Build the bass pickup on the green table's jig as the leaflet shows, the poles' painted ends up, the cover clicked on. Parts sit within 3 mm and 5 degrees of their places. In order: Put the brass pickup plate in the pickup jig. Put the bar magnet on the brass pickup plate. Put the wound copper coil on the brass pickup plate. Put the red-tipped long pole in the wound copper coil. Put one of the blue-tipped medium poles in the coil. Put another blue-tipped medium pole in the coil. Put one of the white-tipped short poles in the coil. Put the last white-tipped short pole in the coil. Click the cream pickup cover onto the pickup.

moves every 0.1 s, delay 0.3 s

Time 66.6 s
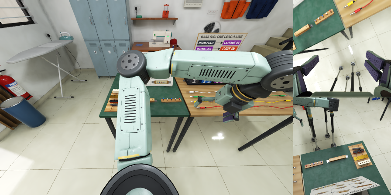C542 R573588317489595530590522463120e494541324

hold
B505500500
B518498500
B534497500
B545496500
B544496500
B532497500
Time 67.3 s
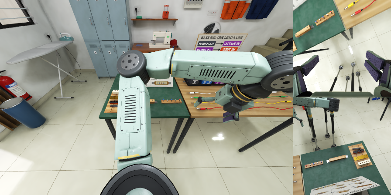C542 R573588318489595530590522463120e494541325

hold
hold
hold
hold
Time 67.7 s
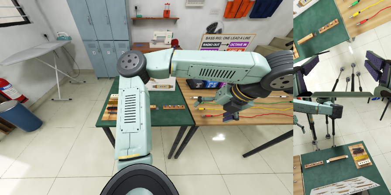C542 R573588317489595529590522463120e493541324

hold
hold
hold
R493501503499502500460
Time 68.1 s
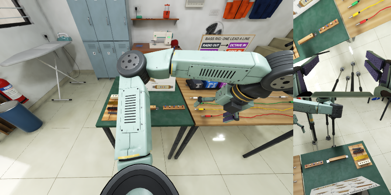C542 R573588317489595530590522463120e494541324

R484503508499504500460
R470506515498507500460
R460508520497510501460
R453509523496512501460e443517492
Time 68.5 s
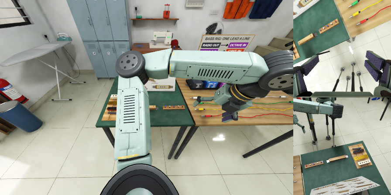C542 R571588318489595529590522461119e492542324

R451509524496513501460e440512484
R450509524496513501460e441514480
R450509524497513501464e445511475
R450510525497513502500e449513474
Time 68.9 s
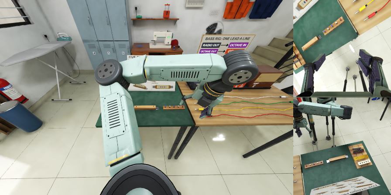C542 R552592328493596526581520446083e468549321

R450509524496513502500e454510471
R451510524496513501500e458510469
R449510525496513501500e462513470
R450509525497513501500e468511471
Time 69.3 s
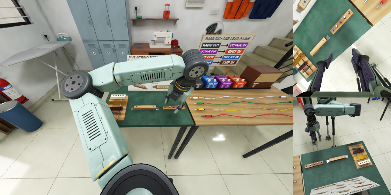C542 R534595336496597523571519432051e451553314

R450509524496513501500e473506471
R450509524497513502500
R451509524497513502500
R450510525497513501500
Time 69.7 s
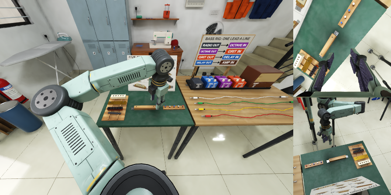C542 R514599346499598517557515419048e435558301

R451510524496513501500e488506484
R450510524496513501500e491496484
R450508524497513502500e494499490
R450508525497513502500e495508495
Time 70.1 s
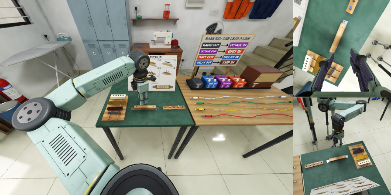C542 R490604357501599511539510408048e426564291

R449510525497513501500e498509500
R451510525497513501500e500506502
R452510524497514502500e502505505
R459511520497514502500e504508510
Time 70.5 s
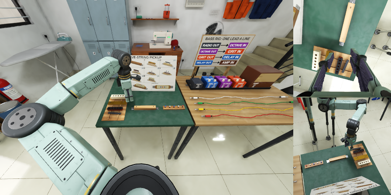C542 R472607366501600506524506403048e424565288

R467515517497512502500e504508509
R474525514498508501500
R481532510
R489530506
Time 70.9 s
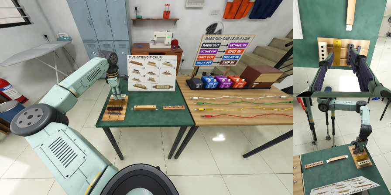C542 R452612376501600500503500400048e425569291

R496519503
R500509501
hold
hold
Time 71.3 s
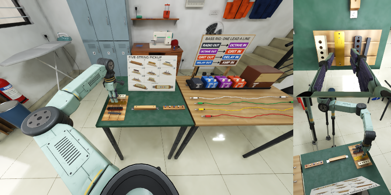C542 R447623378501600499500499400048e425574292

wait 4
R500507503500499500500
R499514506500498501500
R499521506
R499522503
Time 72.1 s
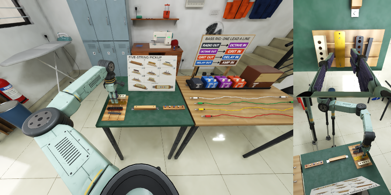C542 R447624379500600500500500400048e424575292

R500518501
R500513500
hold
hold
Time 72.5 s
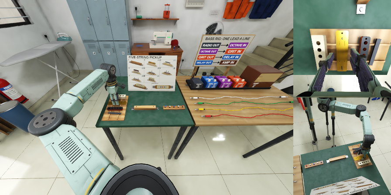C542 R446633381499600500502500400048e425579293

hold
R500500500500500500460
R500500500500500500460
R500500500500500500460
R500500500500500500460
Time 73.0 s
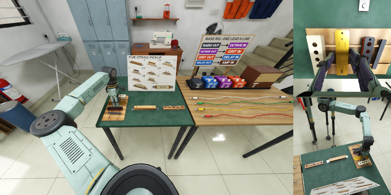C542 R446635381499600500502500400048e425580293

R500500500500500500463
hold
hold
hold
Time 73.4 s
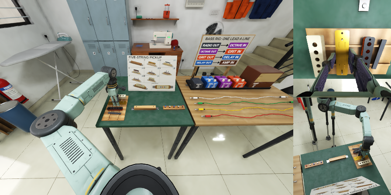C542 R446635381499600500502500400035e425580293

hold
hold
R500494500
R501487500
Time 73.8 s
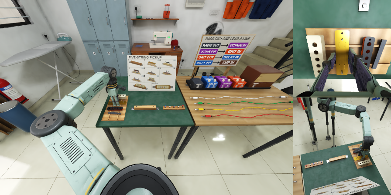C542 R446635381499600500502500400035e425580293

R507476499
R516470497
R530477493
R544489490
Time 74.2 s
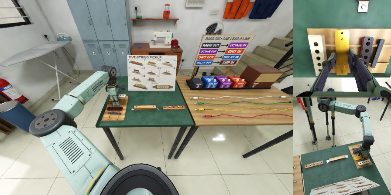C542 R446633381499600500502500400035e425578293

R551497489
R551499489
R550500489
R552501489
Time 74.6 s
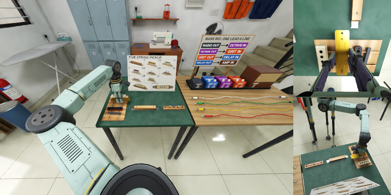C542 R458624378499600500502500400035e426574294

R551500490e513503517
R551501489
R545504490500500499500
R537507492
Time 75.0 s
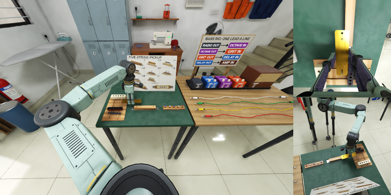C542 R481624373499600500502500400035e431573301

R524510495
R512511498
R503508499
hold
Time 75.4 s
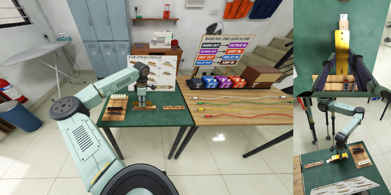C542 R499626369499600500502500400035e436574306

hold
hold
hold
hold
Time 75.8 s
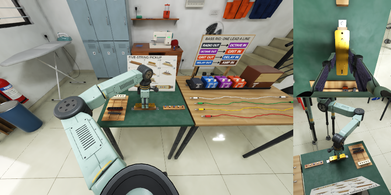C542 R500628369500600500502500400035e436575307

hold
R500504501
R499507501
R499509500
R500508500
R500508500
R500507500
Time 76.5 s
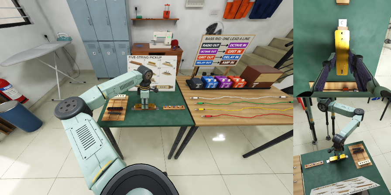C542 R500631369500600500502500400035e436577306

hold
R500501500
hold
hold
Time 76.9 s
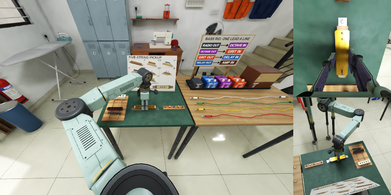C542 R500633369500600500502500400035e435578306

hold
hold
hold
R500501500500500500510
R500501500500500500507
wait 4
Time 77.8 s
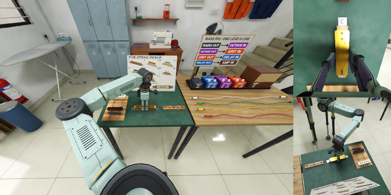C542 R500633369500600500502500400042e436578307

R500492500
R498483500500501500475
R486474497
R473473493500501500500
R457481489500502500500
R449493486499503500500
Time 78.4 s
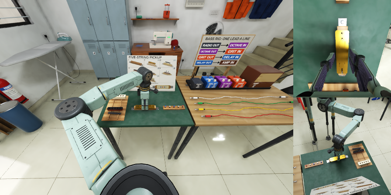C542 R500630369500600500501500400042e436576306

R443500485499503500500
R443500485
R443500485500502500500
R444500485500503500500e482508465
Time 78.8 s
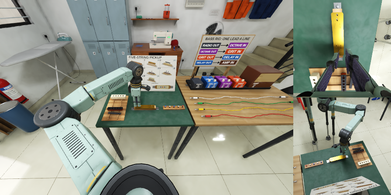C542 R482623364500600500498500400017e425573292

R447502486500503500500e485507467
R453505488500503500500e488507471
R468509491
R484512495
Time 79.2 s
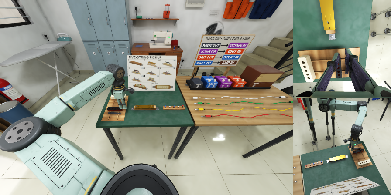C542 R459622358500600500494500400017e417576277

R496508499
hold
R500500500
hold
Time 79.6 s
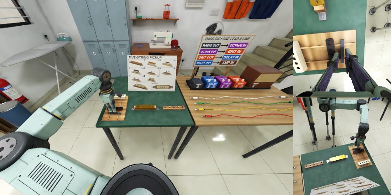C542 R448626355501600500492500400017e415578272

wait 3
R500505500
R500510500
R500514500
R500514500
